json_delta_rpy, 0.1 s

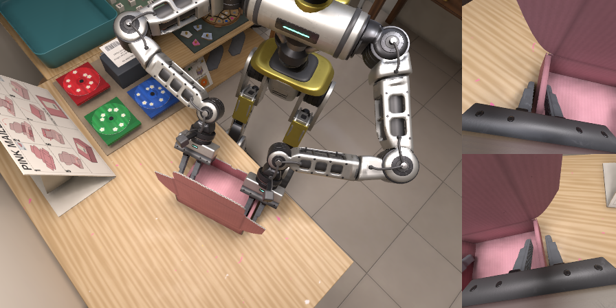R 508 -109 78, 66 0 -75, 0 -100 1, 26. L 513 103 30, 64 0 -77, 0 -100 0, 20. Base. Camera 769 105 920, -41 -14 -90, -46 89 7

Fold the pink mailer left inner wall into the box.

{"right": {"position": {"x": -8.4, "y": -7.1, "z": 8.3}, "rotation": {"roll": -2.5, "pitch": 1.6, "yaw": -1.5}, "grip": 0.28}, "left": {"position": {"x": -4.2, "y": -0.2, "z": -1.8}, "rotation": {"roll": 0.2, "pitch": 3.9, "yaw": 0.0}}}
